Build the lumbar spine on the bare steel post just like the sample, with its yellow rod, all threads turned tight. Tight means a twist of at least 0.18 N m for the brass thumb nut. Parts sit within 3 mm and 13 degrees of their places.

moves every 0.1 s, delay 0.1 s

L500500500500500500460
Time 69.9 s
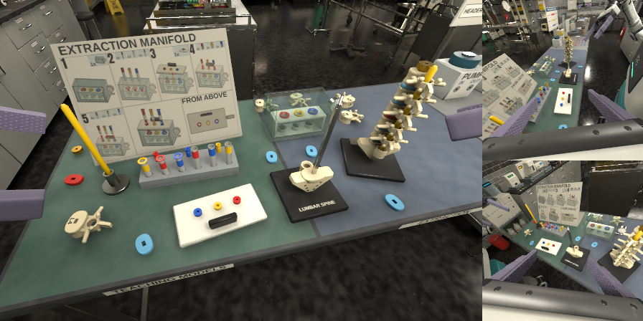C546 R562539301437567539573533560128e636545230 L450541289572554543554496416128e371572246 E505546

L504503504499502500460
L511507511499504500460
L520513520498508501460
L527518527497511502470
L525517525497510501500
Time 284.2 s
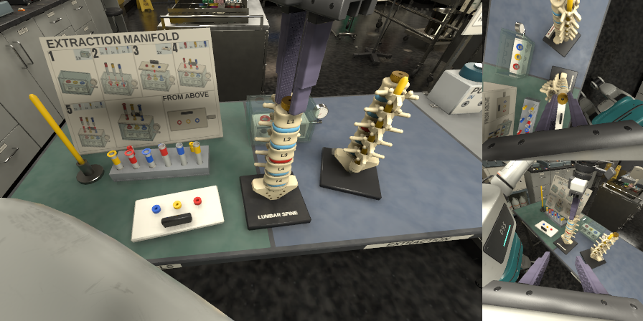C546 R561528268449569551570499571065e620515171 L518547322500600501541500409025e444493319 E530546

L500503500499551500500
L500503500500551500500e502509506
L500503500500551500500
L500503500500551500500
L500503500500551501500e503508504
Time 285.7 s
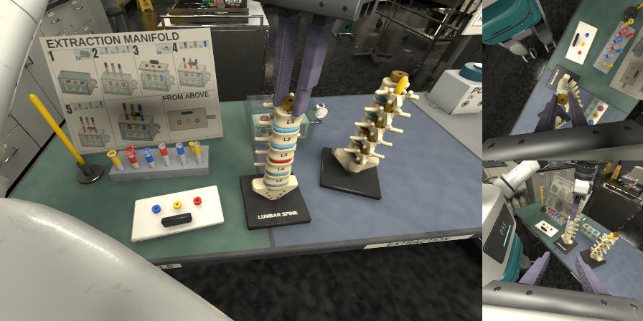C546 R561528268449569551570500571065e620515171 L518548322500600500431500572026e446503324 E530546

L500501500500530500500
L500500500500511500500
hold
hold
L500500500500500500521
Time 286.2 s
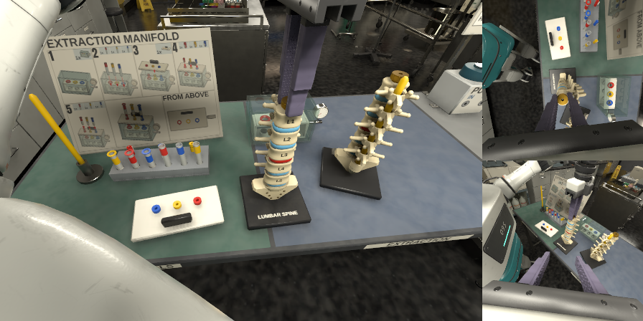C546 R561527268449569551570500571065e620515171 L518548322500600500479500598025e447505325 E530546

hold
hold
hold
R501500500 L500498500
R509500499499503499500 L499485500500499500500
R519500499499507499500 L498472500500496501500
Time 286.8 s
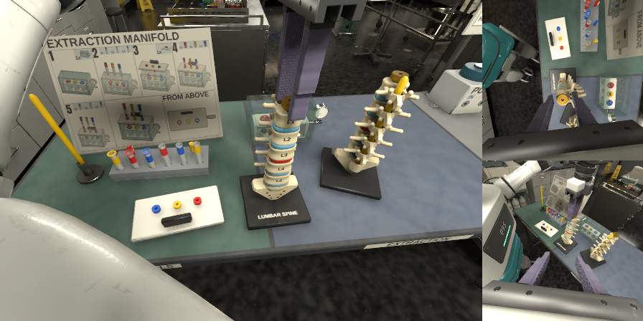C546 R561527268449569551570499571065e620515171 L518548322500600500479500598046e447505325 E530546

R529500497498511499500 L495469500499487502500e502479489
R538501497497514498500 L491473501499479503500e497474485
R541501497497516497500 L489483502499476503500e493475485
R542501497496516497500 L489493502498476503500e492484489
R541501496496515498500 L489498502497475503500e492490493
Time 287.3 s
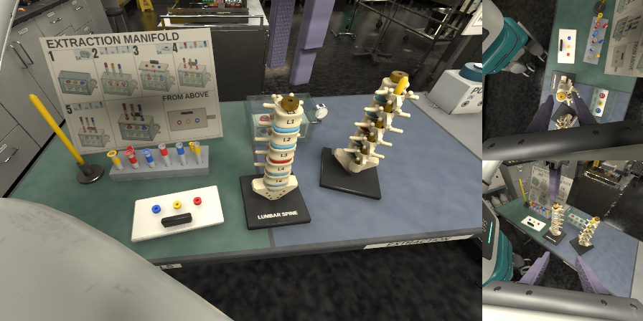C546 R578528267463573557584500554065e620520167 L515534322496600498453500588046e447494319 E530546

R541501496496515498500e502508500 L489500502497475502500e490490492
R537501496496514498500 L489502502497475502500e489493494
R530501497497512498500 L489503502497476502500e490498498
R520500498498508499500 L490504502496476502500e489500500
R512500499499505499500 L490504501496476501500
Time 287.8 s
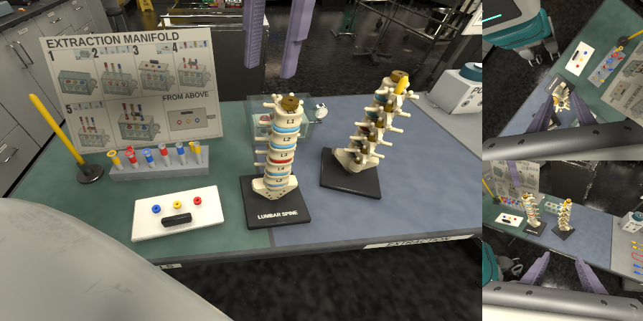C546 R599528264481578560595500530065e620522166 L509534324495599490418502557046e442490316 E530546

R507500500 L489504502496475501500
L489504502496475501500
L490505502496476501500
L490504502496476500500e482502498
L489504503496476500500e479502496
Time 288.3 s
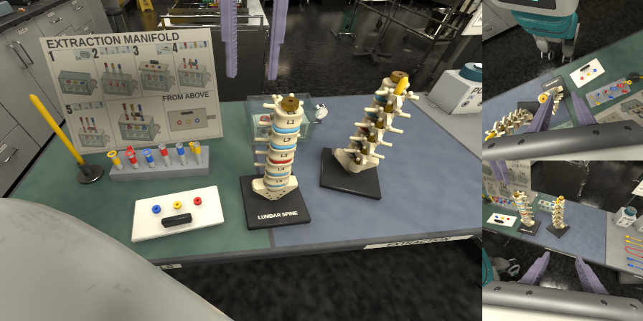C546 R602529264484579560597500526065e620523166 L503537324500598481401503513046e434492316 E530546

L489504503496476499500
L489505504496475499500
L488504504496475499500
L487503504496476498500
L487503505496476498500
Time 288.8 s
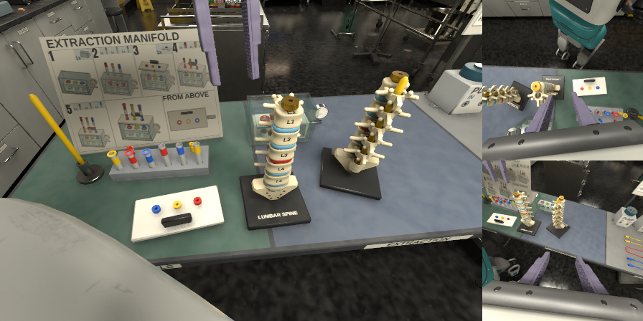C546 R602529264484579560597500526065e620523166 L497539326512596476406503466046e421494315 E530546

L486503507497476498500
L485502508497476497500
L484500508496476496500
L481500509496476497500
L479499511497476497500
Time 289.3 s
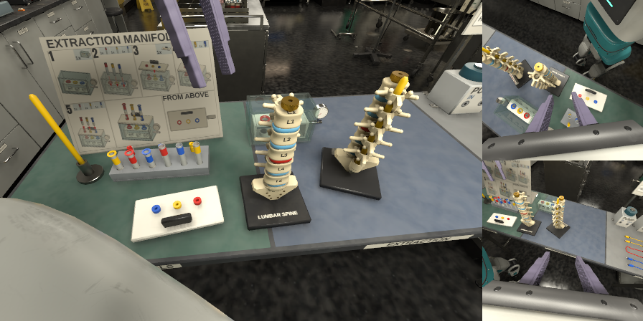C546 R602528264484579560597500526065e620523166 L489540330529593479431504427046e406501312 E530546

L477497513497476496500
L474495515497476495500
L472493516497476495500
L471493517497476495500
L471493518498476495500e482528492
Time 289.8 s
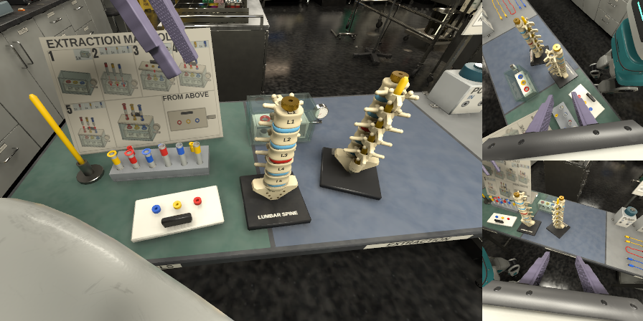C546 R602528264484579560596500526065e620523166 L475538337544589490472503404046e391513305 E530546

L473493518499476495500
L474495517499476495500
L477496515500477496500
L478498514500476497500
L480499514501476497500
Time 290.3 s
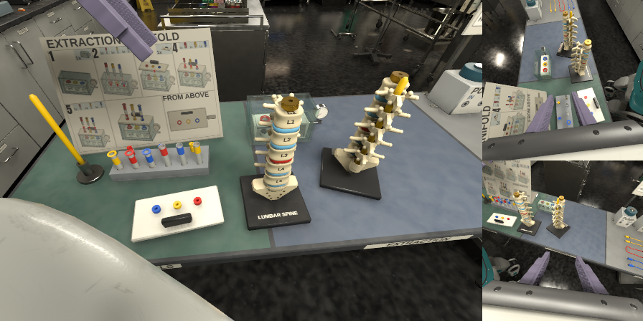C546 R602529264484579560597500526065e620523166 L461535347553584510517501402046e383526300 E530546

L481500514501476496500
L482501513501475496500
L482501512502475497500
L482502512502476498500
L483502511502476498500
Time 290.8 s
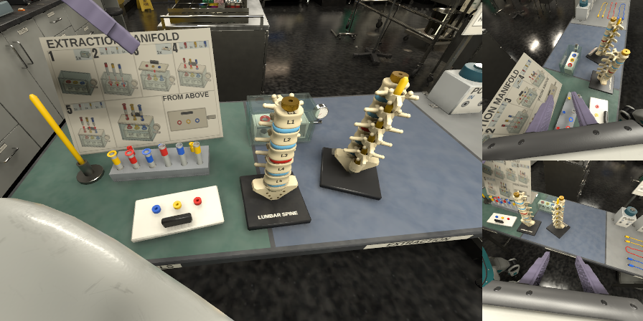C546 R602529264484579560597500526065e620523166 L450535354548580537561500420046e379536296 E530546

L485502510502479498500
L487502508502482498500
L491501505501487499500
L495500503500492500500
L498500502500497500500
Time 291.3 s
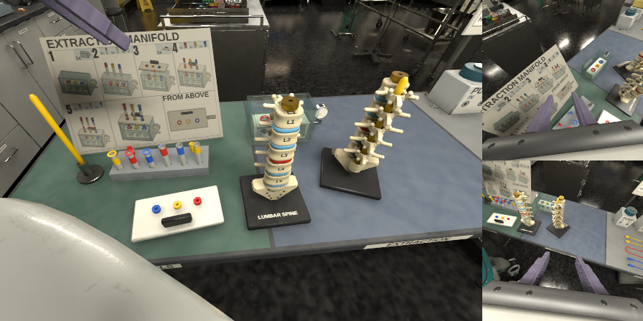C546 R602529264484579560597500526065e620523166 L443536359535577554584500446046e378540294 E530546

hold
hold
hold
B500500501
B500500510
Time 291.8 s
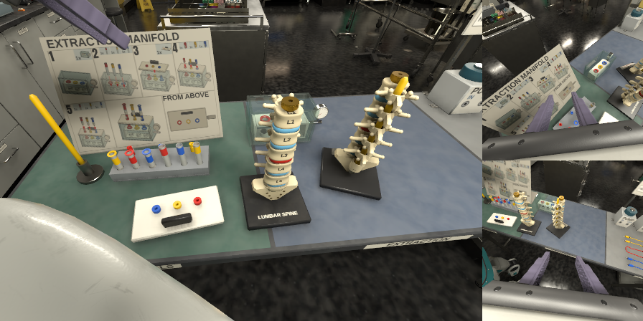C546 R602529264484579560597500526065e620523166 L442536359532577555587500450046e378540294 E530546

B500500526
R499500501 L498501500 B500500543
B500500555
R499500501 L499500499 B500500562
B500500563
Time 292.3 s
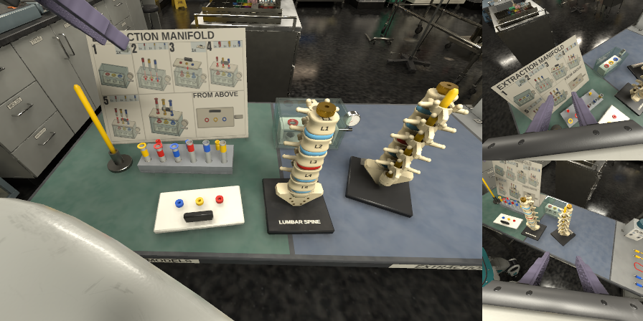C546 R602529264484579560596500526065e619523163 L441536359532577555586500450046e380540296 E530546

B500500557
B500500545
B500500530
R501500499 L501500500 B500500513
R501500498 L502500501
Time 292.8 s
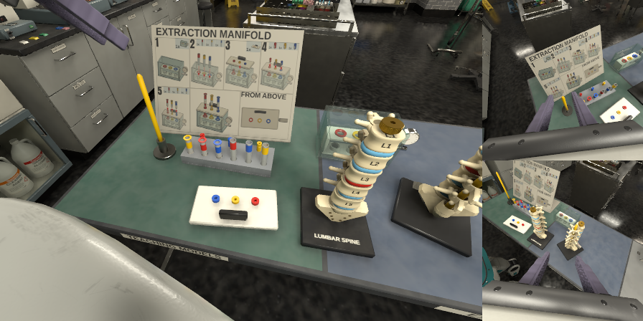C546 R602529264484579560597500526065e620522166 L441536359533577555586500450046e378540294 E530546

hold
hold
hold
L497498497
L496499496
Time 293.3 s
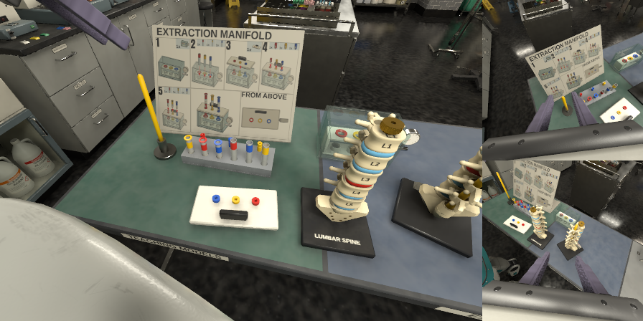C546 R602529264484579560597500526065e620523166 L442536359532577555586500450046e378540294 E530546

L499510501500499500500
L504522508
L505523510
L504516507
L502508503
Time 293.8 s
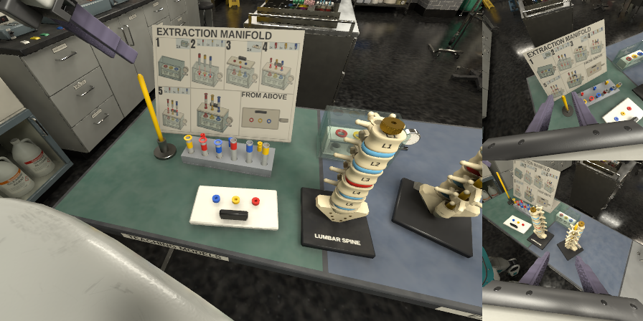C546 R602529264484579560597500526065e620523166 L442543361532577556587500451046e377543292 E530546

L501504501
hold
hold
hold
L502506503
L504513506
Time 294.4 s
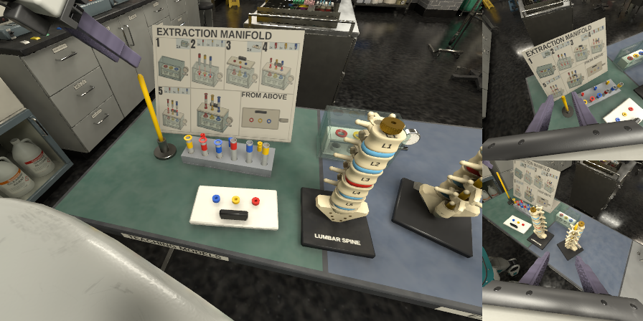C546 R602529264484579560597500526065e620523166 L443545362532577556587500451046e377544292 E530546

L505519508501500500500
L505521509
L504518507
L503512505
L501506503
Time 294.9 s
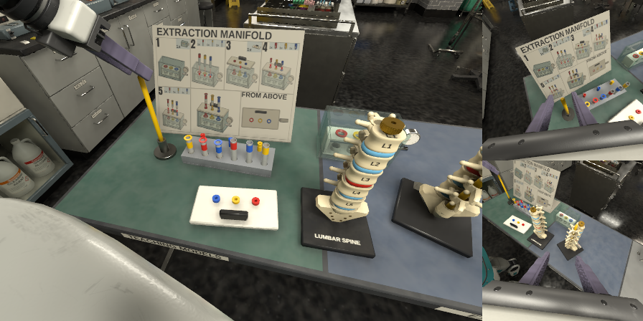C546 R602529264484579560597500526065e620523166 L445554366532576556587500451046e376547290 E530546

L501503501
hold
L500500500
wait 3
L500500500500500500460
L500500500500500500460
L500500500500500500460
hold
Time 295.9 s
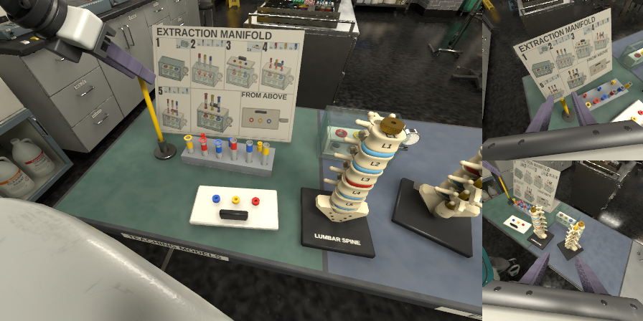C546 R602529264484579560597500526065e620523166 L445556367532576556587500451046e376547289 E530546

hold
L500500500500500500468
hold
hold
L500494500
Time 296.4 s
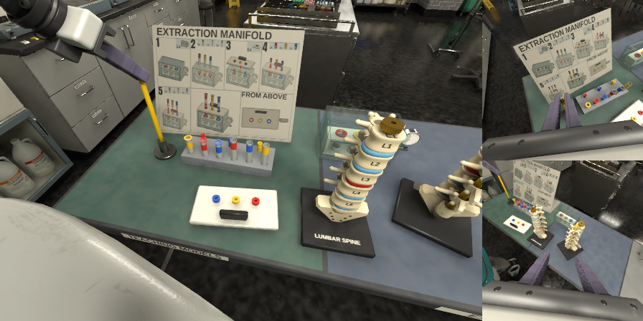C546 R602529264484579560597500526065e620523166 L445556367532576556587500451011e376547289 E530546

L501483501
L504469502
L506457503
L512452500500501500500
L519453495501501500500
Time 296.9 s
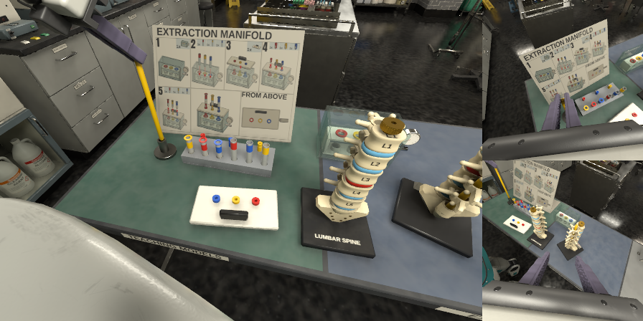C546 R602529264484579560597500526065e620523166 L447544367532576556587500451011e378539294 E530546

L528458490502501500500
L535466485502502500500
L540473481501502499500e516467510
L543479479501503499500
L545482478502503499500
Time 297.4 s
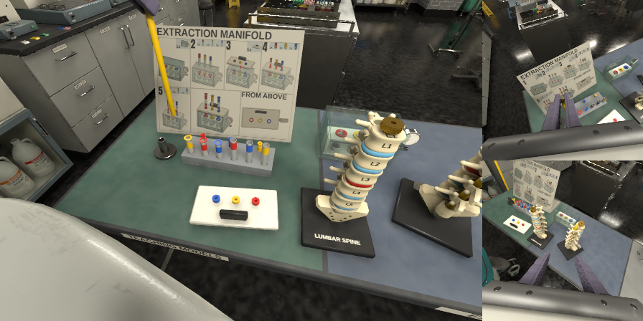C546 R602529264484579560597500526065e620523166 L463523361534575557586501448011e386520303 E530546

L546484478
L546485479501502499500
L546485479501503499500e526468504
L546485480501502499500e528467502
L545483481502501499500e532468502
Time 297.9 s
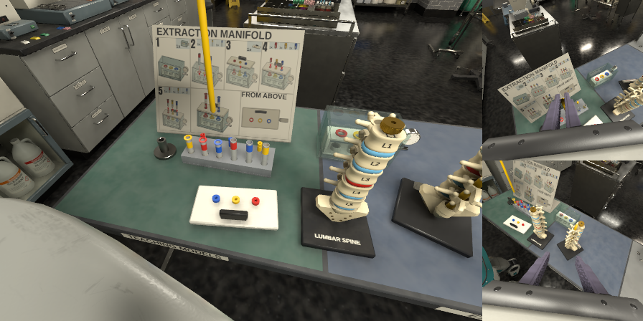C546 R602528264484579560597500526065e620523166 L488513349537574557583501445011e399503307 E530546

L546481481e535470501
L545480481501502499500e536471498
L544479481501502499500
L543478480501502499500
L543478479501503498500
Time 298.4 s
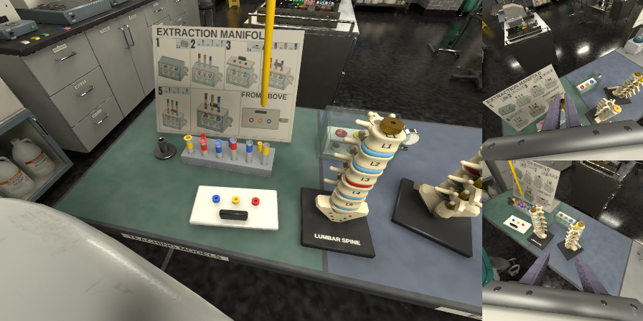C546 R602529264484579560597499526065e620523166 L513503339538572558582502443011e419486307 E530546

L543478478501503498500
L543478477501503498500
L543478477501503499500e537482483
L542480476501504499500
L541482476501504498500
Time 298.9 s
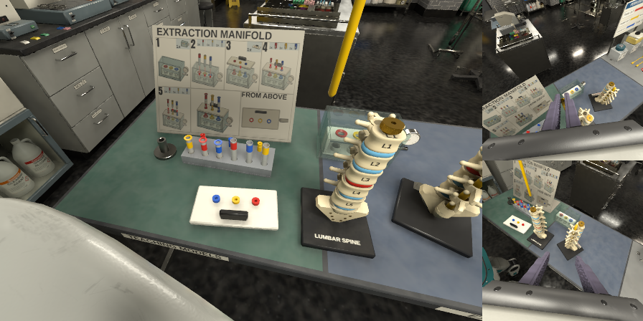C546 R602529264484579560597499526065e620523166 L537491326542571556579501439011e441475300 E530546

L535490480501503498500
L523499487501502499500
L512505494
L504508498500501499500
L500507500
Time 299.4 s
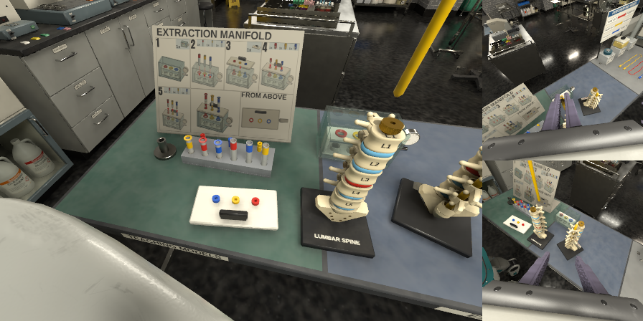C546 R602529264484579560597500526065e620523166 L552487317546570555576501436011e454472295 E530546

L500504500
L500502500
hold
hold
hold
L500506500
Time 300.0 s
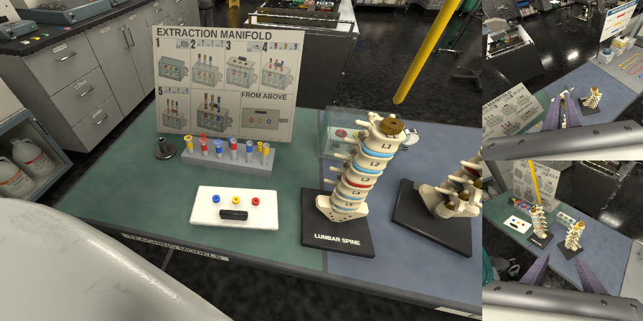C546 R602529264484579560597500526065e620523166 L553490317547569555576500435011e454472296 E530546

L499512499
L499513500
L499510500
L500508500
L501508500
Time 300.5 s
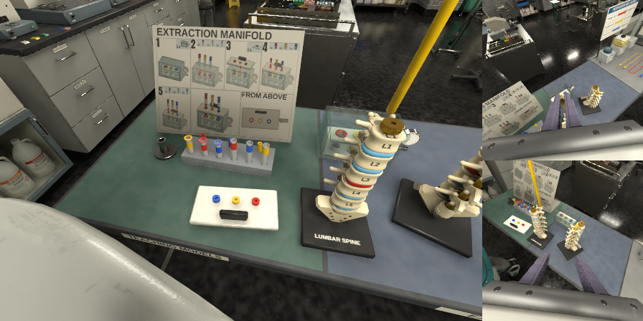C546 R602529264484579560597500526065e620523166 L553494317547569555576500435011e452473297 E530546

L501508500
L500508500
hold
hold
L501507501
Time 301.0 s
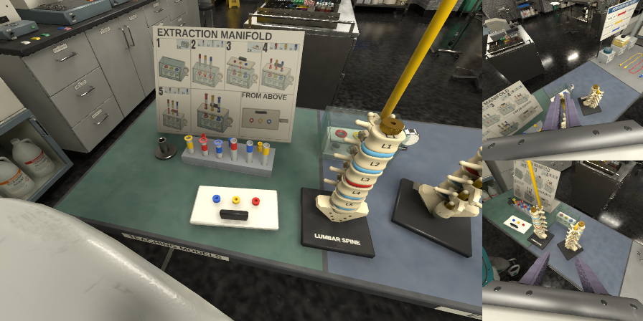C546 R602529264484579560597499526065e620523166 L553497317548568556576500435011e452474299 E530546

hold
L501506501
L501501501
L501496501
L500495498499500501500
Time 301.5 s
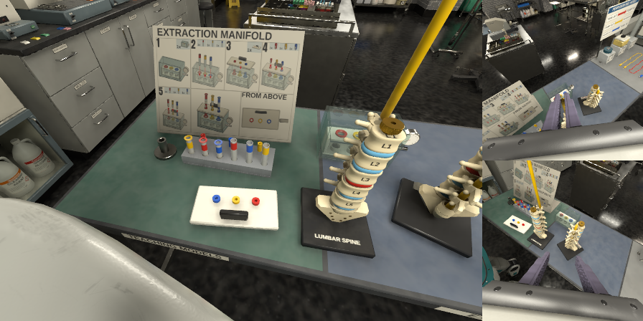C546 R602529264484579560597500526065e620523166 L553497317547569555576500435011e452473298 E530546

L499497495
L499501496
L500505499
L500507501
L500508500
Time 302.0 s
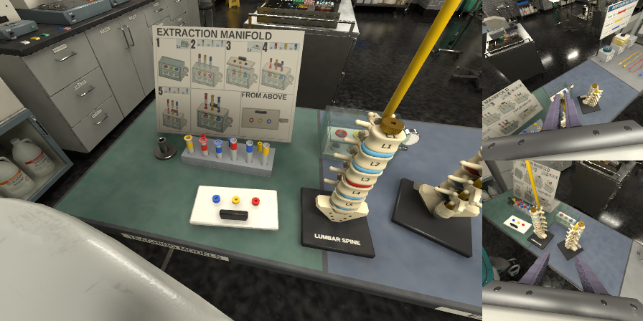C546 R602529264484579560597500526065e620523166 L552496316547569555576500435011e452473298 E530546

hold
hold
hold
L500509501
L500518501
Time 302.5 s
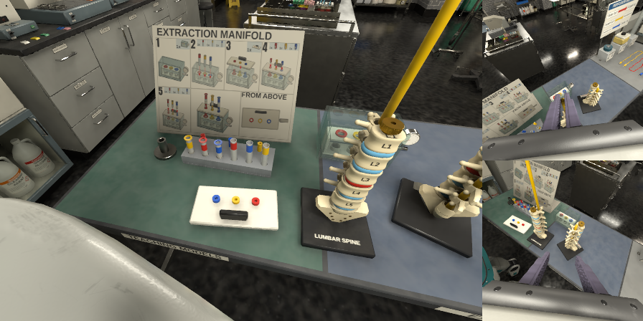C546 R602529264484579560597500526065e620523166 L552498316547570555576500435011e452474298 E530546

L500524501e496503504
L500528501e496503504
L500530501
L501531502
L500532502
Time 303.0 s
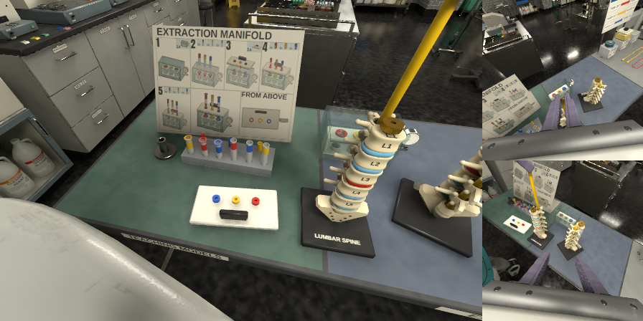C546 R602529264484579560597500526065e620523166 L553510316547569555576500435011e450475301 E530546

L500532502
L500532501
L500531500
L500529500
L500527500
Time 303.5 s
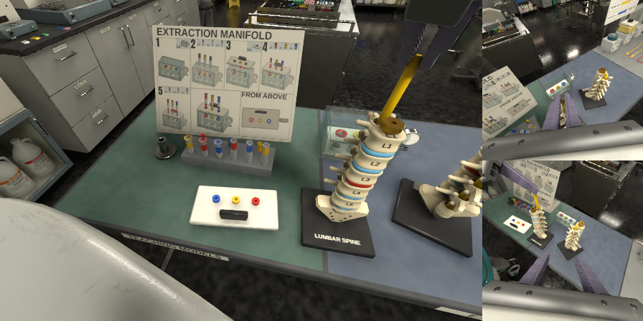C546 R602529264484579560597500526065e620523166 L553529317547569555576500435011e451479306 E530546

L500523500e504502502
L500519500
L500515499
L500513500
L500510500
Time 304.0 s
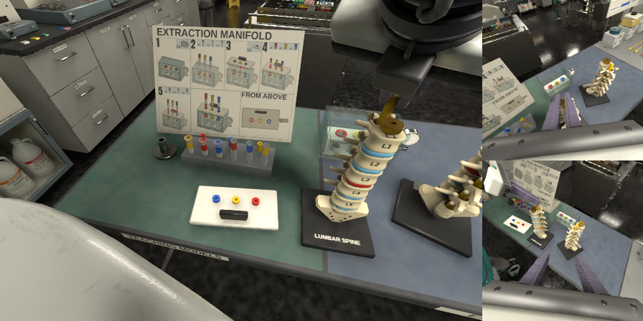C546 R602529264484579560597500526065e620523166 L553540317547569555576500435011e453481308 E530546

L500506500
L500503500
hold
hold
hold
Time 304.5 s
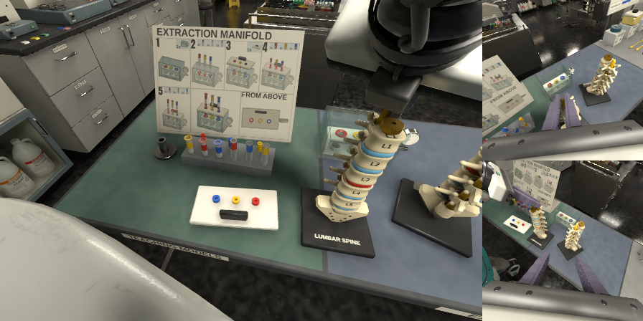C546 R602529264484579560597500526065e620523166 L553544317547570555576500435011e453482308 E530546

L500500500500500500520
hold
hold
hold
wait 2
L497496497
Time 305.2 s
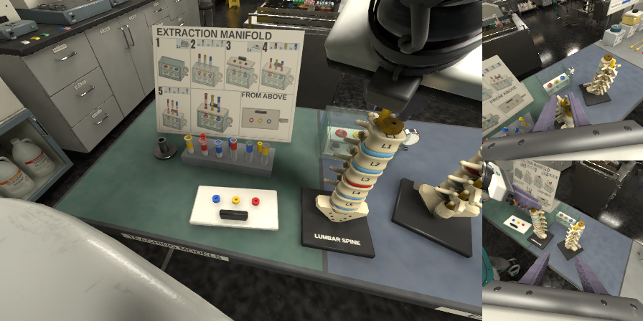C546 R602529264484579560597500526065e620523166 L553544317547570555576500435031e453482308 E530546

L492488491
L487480487499499500500
L485474487498498500500
L488476495497497500500
L495483508495495501500
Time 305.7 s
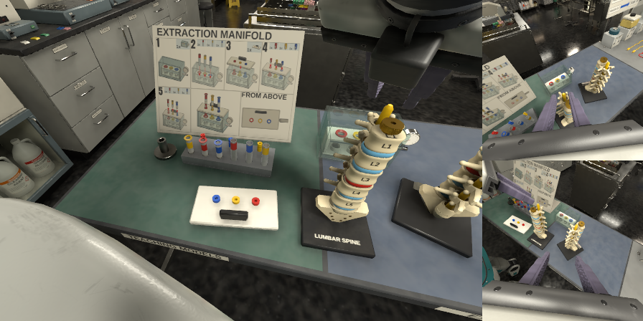C546 R602529264484579560597500526065e620523166 L547535312546570554577499436031e449479306 E530546

L502492523492493501500
L507498536489491501500
L505503539489491501500e506511511
L500506533492494501500e502509509
L492506524495497502500
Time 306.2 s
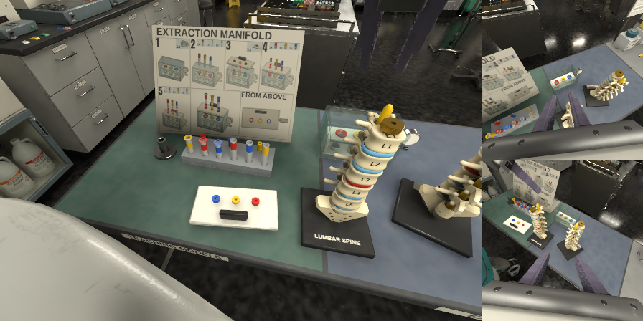C546 R602529264484579560597500526065e620523166 L548533327537580547585490449031e449482309 E530546

L485507516496499503500
L478507509499501505500
L469506503501504506500
L469500499503506505500
L475494496504507503500
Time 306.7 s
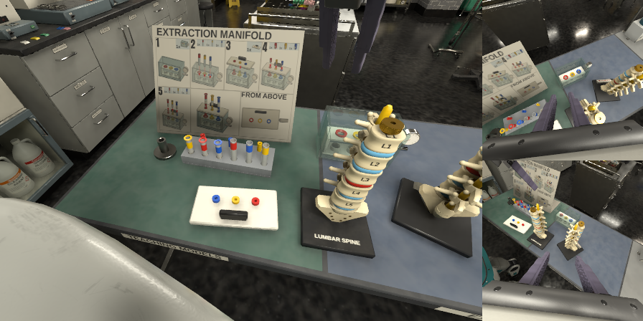C546 R602529264484579560597500526065e620523166 L536536333532584543585495447031e442486313 E530546

L484490495505507500500
L492486495505507498500
L496486495505506498500
L498489497504505499500
L500493498502503499500
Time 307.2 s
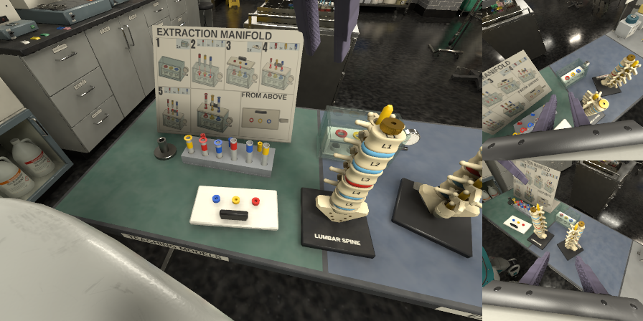C546 R602529264484579560597500526065e620523166 L530530331538580547578500437031e431487312 E530546

hold
hold
L500500500
hold
hold
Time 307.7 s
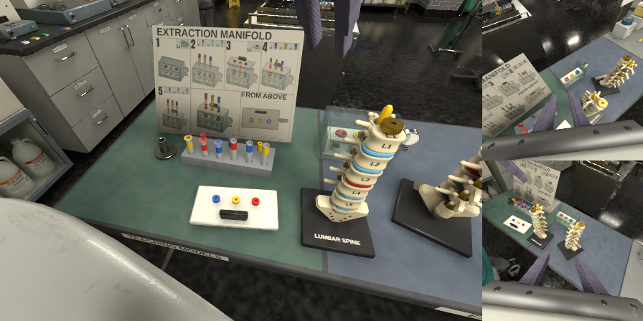C546 R602529264484579560597500526065e620523166 L530528330540579547576500435031e430487312 E530546

hold
hold
hold
hold
hold
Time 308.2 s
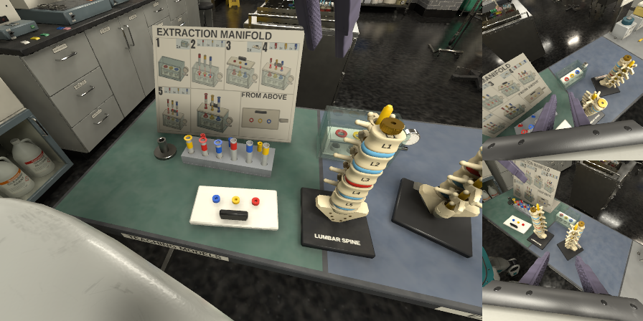C546 R602529264484579560597500526065e620523166 L530528330540579547576500435031e430487312 E530546

done
